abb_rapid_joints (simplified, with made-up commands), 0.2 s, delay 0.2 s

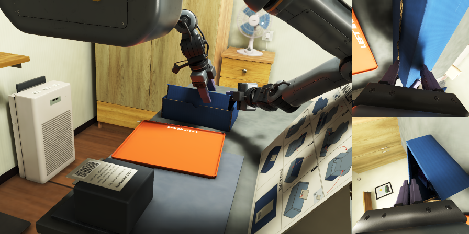R joints 35 61 -78 95 12 11 -26, 551 -218 1050, 69 67 -29, -28 -12 -95, 7. L joints 80 -1 -106 79 -51 -28 68, 520 -142 1054, 42 -27 -87, 90 -3 44, 55. Torso joints 618. Base. Camera -555 -349 1403, 88 27 -38, 32 -94 7
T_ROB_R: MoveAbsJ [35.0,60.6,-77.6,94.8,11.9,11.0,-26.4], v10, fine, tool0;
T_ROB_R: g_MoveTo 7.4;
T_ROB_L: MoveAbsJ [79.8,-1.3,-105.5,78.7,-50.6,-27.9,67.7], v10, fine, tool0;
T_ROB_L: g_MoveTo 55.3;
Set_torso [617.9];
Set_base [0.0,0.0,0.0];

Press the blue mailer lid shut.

T_ROB_R: MoveAbsJ [35.0,60.7,-77.7,95.0,11.5,10.6,-26.5], v10, fine, tool0;
T_ROB_R: g_MoveTo 28.3;
T_ROB_L: MoveAbsJ [79.8,-0.8,-105.0,81.0,-51.8,-29.1,69.2], v50, fine, tool0;
T_ROB_L: g_MoveTo 60.3;
Set_base [0.0,0.1,0.0];
